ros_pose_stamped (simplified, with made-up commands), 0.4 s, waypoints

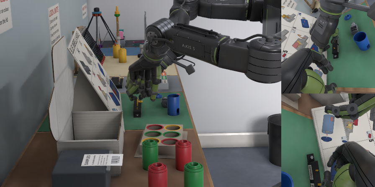R 541 51 45, 33 -29 -90, 74 67 6, 2, tips 17 34 107, 18 59 108, 6 44 74, -10 40 66, -21 39 60. L 499 191 103, 0 0 -100, -43 90 0, 27, tips 15 -26 124, 23 -68 125, 7 -68 125, -10 -40 66, -22 -39 60. Base. Camera 504 1505 486, 2 -96 -28, -100 -1 -2
right_pose: {position: {x: 0.5412, y: 0.0511, z: 0.0451}, orientation: {x: 0.403, y: 0.887, z: -0.064, w: 0.216}}
right_gripper: {position: 0.0022}
right_thumb: {thumb_x: 0.0174, thumb_y: 0.0342, thumb_z: 0.1067}
right_index: {index_x: 0.0182, index_y: 0.0591, index_z: 0.1076}
right_middle: {middle_x: 0.0062, middle_y: 0.0436, middle_z: 0.0742}
right_ring: {ring_x: -0.0100, ring_y: 0.0403, ring_z: 0.0663}
right_little: {little_x: -0.0214, little_y: 0.0391, little_z: 0.0599}
left_pose: {position: {x: 0.4989, y: 0.1912, z: 0.1032}, orientation: {x: -0.223, y: 0.975, z: 0.000, w: 0.002}}
left_gripper: {position: 0.0274}
left_thumb: {thumb_x: 0.0147, thumb_y: -0.0255, thumb_z: 0.1243}
left_index: {index_x: 0.0235, index_y: -0.0677, index_z: 0.1252}
left_middle: {middle_x: 0.0068, middle_y: -0.0682, middle_z: 0.1250}
left_ring: {ring_x: -0.0101, ring_y: -0.0402, ring_z: 0.0661}
left_little: {little_x: -0.0215, little_y: -0.0390, little_z: 0.0596}
base: {forward: 0.0000, left: 0.0000, turn_left: 0.000}

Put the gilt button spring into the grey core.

right_pose: {position: {x: 0.5412, y: 0.0519, z: 0.0228}, orientation: {x: 0.404, y: 0.887, z: -0.062, w: 0.216}}
right_gripper: {position: 0.0025}
right_thumb: {thumb_x: 0.0174, thumb_y: 0.0339, thumb_z: 0.1068}
right_index: {index_x: 0.0178, index_y: 0.0594, index_z: 0.1078}
right_middle: {middle_x: 0.0061, middle_y: 0.0435, middle_z: 0.0743}
right_ring: {ring_x: -0.0096, ring_y: 0.0402, ring_z: 0.0662}
right_little: {little_x: -0.0207, little_y: 0.0390, little_z: 0.0598}
left_pose: {position: {x: 0.4991, y: 0.1913, z: 0.1032}, orientation: {x: -0.223, y: 0.975, z: 0.000, w: 0.002}}
left_gripper: {position: 0.0277}
left_thumb: {thumb_x: 0.0143, thumb_y: -0.0255, thumb_z: 0.1242}
left_index: {index_x: 0.0235, index_y: -0.0678, index_z: 0.1253}
left_middle: {middle_x: 0.0068, middle_y: -0.0684, middle_z: 0.1250}
left_ring: {ring_x: -0.0102, ring_y: -0.0403, ring_z: 0.0667}
left_little: {little_x: -0.0212, little_y: -0.0390, little_z: 0.0597}
base: {forward: -0.0001, left: -0.0001, turn_left: 0.000}
